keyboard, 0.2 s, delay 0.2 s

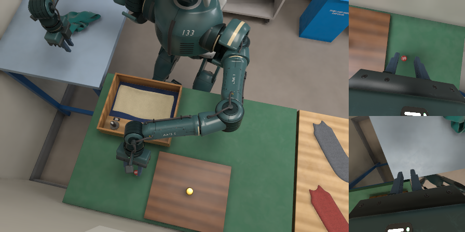R -450 808 589, 0 100 0, 20 0 98, 20. L -158 868 81, -14 87 -47, -96 0 30, 40. Base. Camera 961, 0 95 32, 100 0 0

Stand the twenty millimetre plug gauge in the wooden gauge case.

-
